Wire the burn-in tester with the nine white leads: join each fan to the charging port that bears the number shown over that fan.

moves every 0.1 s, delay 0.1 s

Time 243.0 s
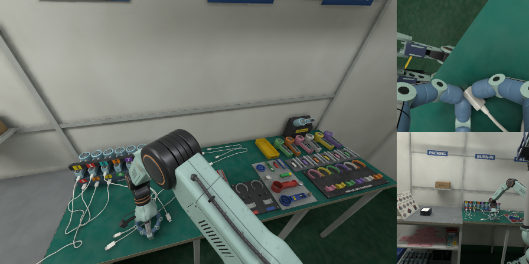C536 R452681318518587453470550581007t500492631i517510633m495503631e485560311

hold
Rt500502499i495497497m503498498
Rt500501499i498499499m501499499
Rt500499500i501501500m499501500
Rt500497500i503502500m497502500
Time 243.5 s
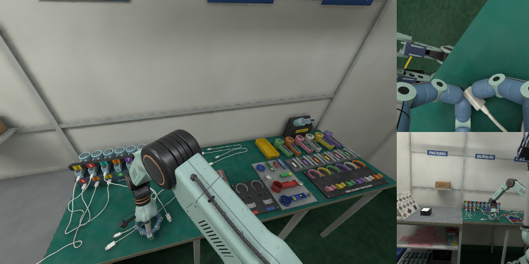C536 R452681318518587453470550581007t500491631i517510633m495503631e485560312

Rt500494500i505503500m495503500
Rt500485501i511506501m485508501
Rt500486502i506504500
Rt500490501i502502500m489506502
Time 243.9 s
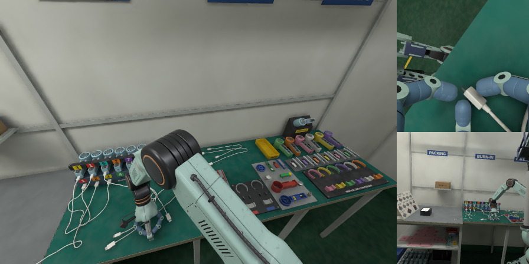C536 R452681318518587453470550581025t500481632i523513633m486508631e485560312

R500501500
hold
Rt500499500
Rm499501500
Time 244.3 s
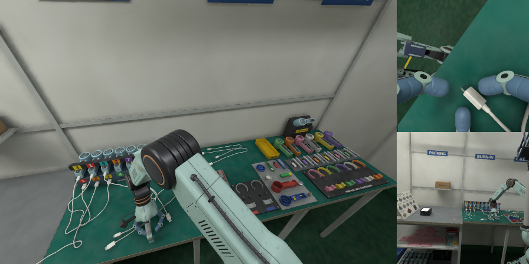C536 R452681318518587453470550581036t500475632i524513633m479512633e485560312

hold
R500500500
hold
R500499500
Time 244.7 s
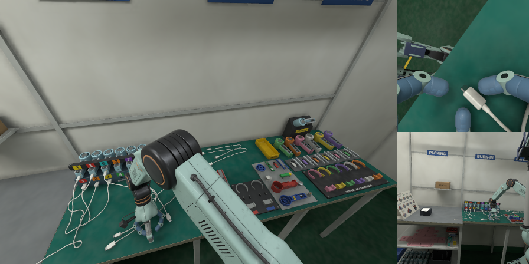C536 R452681318518587453470550581037t500474632i524514633m478513633e485560312

R500497500i499501500
R500491500i499500500
R500484501i498499500
R496478508
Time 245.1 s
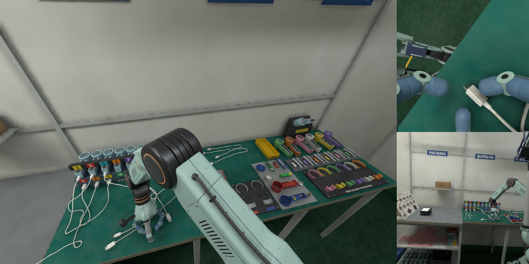C536 R452678318518587453470550581037t500474632i524514633m478513633e486559311

R491475516t500504500i496497500m503498500
R488475522499500500500t500506498i493495496m508495496
R487478524t500503500i497498500m503498500
R489483520499500499500t500506497i490494495m509494495
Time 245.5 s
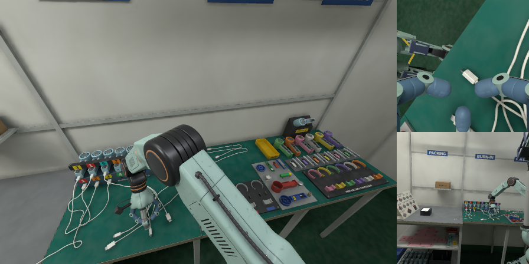C536 R448667326518586453470550581027t500478632i519511631m482511631e488556311

R492489514t500498501i501501501m499500501
R495495506t500499501i502501501m498501501
Rm495503503
R500500500
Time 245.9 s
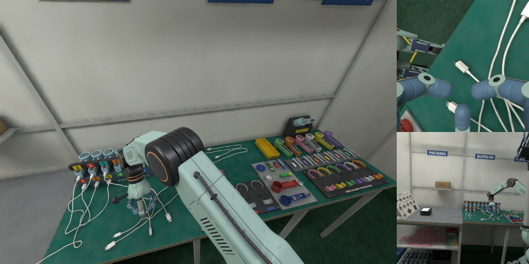C536 R445663331518586452471551581025t500478632i517510631m483510631e487559313

hold
Rt500504500i497498500m503498500
R501504498500503500500t500506497i494496496m507496496
R502509496500507500500t500503500i497498500m503498500
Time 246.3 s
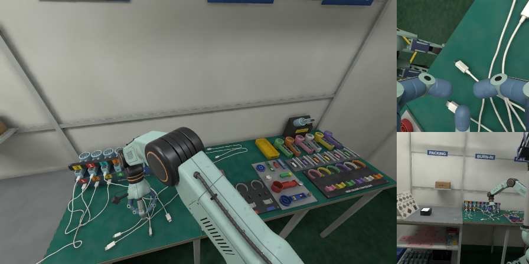C536 R445663331518586452471551581025t500480632i518510632m482510632e487559313

R504515493499510501500t500506497i492496496m508496495
R505519492499513501500t500498501i502501502m499501501
R505523490500516500500t500504498i494496497m507496497
R505526489500516500500t500497502i503502503m496502503
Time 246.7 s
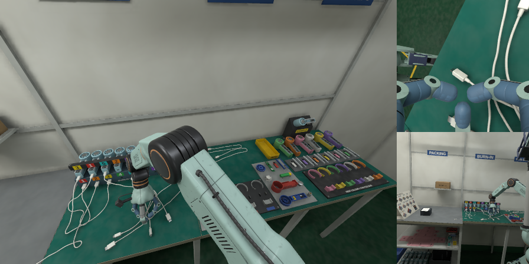C536 R446670328509586449485552584015t500484631i513507630m487507630e488559314

R504524491500511501500
R503520494500507501500i504503503
R501514497t500499501
R500509498
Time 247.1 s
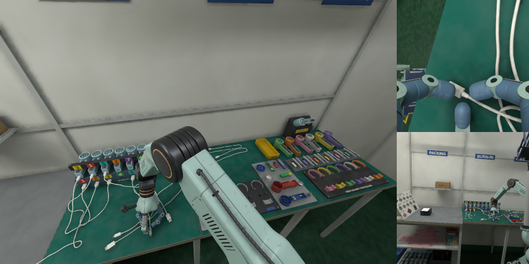C536 R448680324501586448498552586019t500482632i515509632m485509632e489561316

R500504499
R500502499
hold
Ri502501501
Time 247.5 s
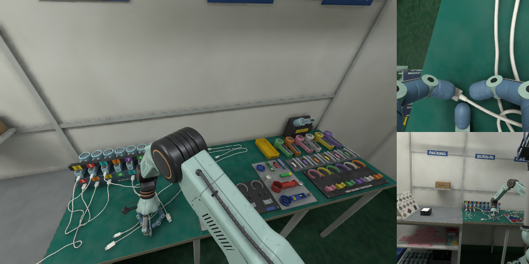C536 R448681324501586449497551586019t500482633i515508632m484509632e489561316

hold
R500502499m500500501
R500503499
R500504499
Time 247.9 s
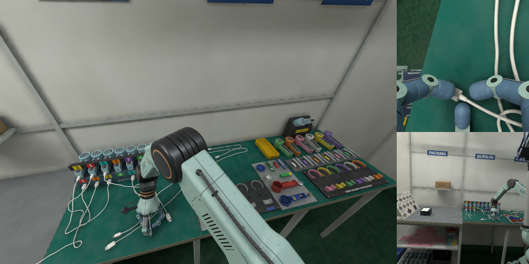C536 R448681324500586449497551586019t500482633i515508632m484509632e489561316

Ri502502502m500501501
hold
Ri502503502
Rm500502501
R500502498i502503502
R500499497
R501499497i502503502m499502502
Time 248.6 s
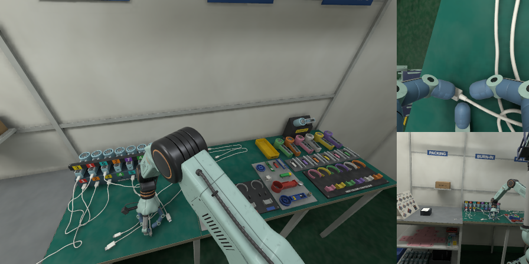C536 R448681324501586449497551586020t500482633i515509633m485509632e489561316

R501501498m499501501
R500502499m499500500
Rm500499499
Rt500505500i496497500m505497499
hold
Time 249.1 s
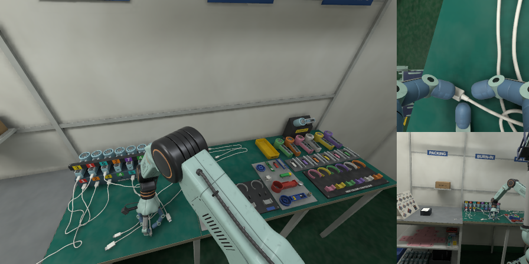C536 R448681324500586449497551586021t500482633i516510633m484509633e489561316

Rt500505500i496496500m504497500
Rt500504500i495496499m504497500
Rt500504500i499499499m500499500
Rt500505500
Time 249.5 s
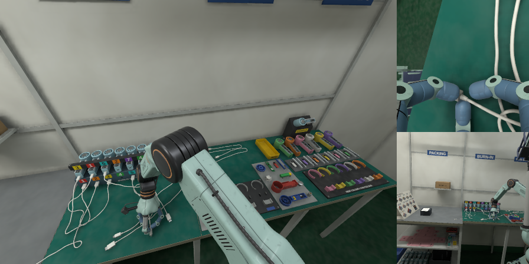C536 R448681324500586449497551586012t500487633i514508634m488507633e489561316

Rt500501498i496497497m504497497
Rt500503497i492495495m508495495
Rt500505495i489493493m512493492
hold
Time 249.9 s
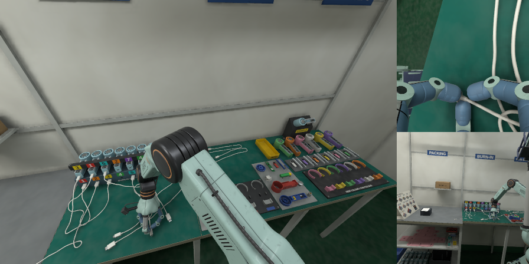C536 R448681323501586449497551586009t500489632i511506631m488507633e489561316

Ri494497497
hold
R500500500
hold
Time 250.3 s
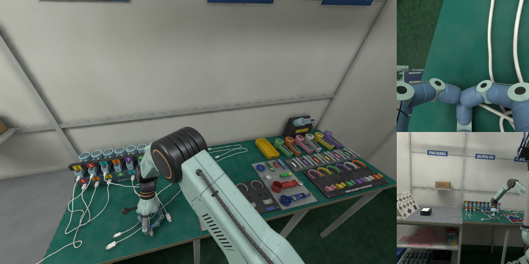C536 R448681323501586449498551586004t500490631i505503628m489508633e489561316

R500498502
R500495505t500503499i501501501m507494494
R500491509
R499485511
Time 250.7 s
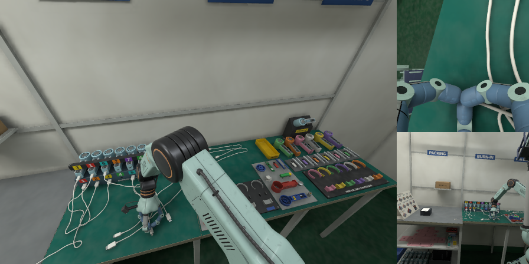C536 R448680325501586448497552586004t500490631i505503628m490508634e489561316

R499483510m507493494
R500485507
R500490504
hold
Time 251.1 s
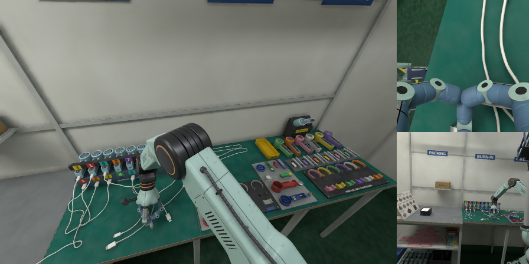C536 R448673329501586449497552586004t500490631i506503628m490508634e491559316

hold
hold
hold
R501504497499500503500
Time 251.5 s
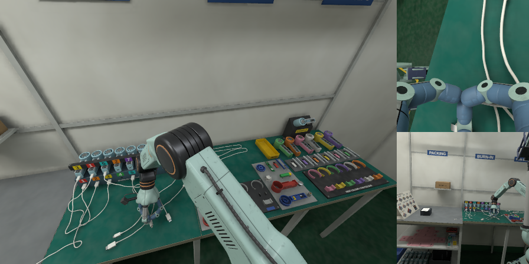C536 R448673329501586448497552586004t500490631i506503628m490508634e491558316

R502508494498500506500
R503511491497500509500
R503512489496500511500
R503511491497500509500
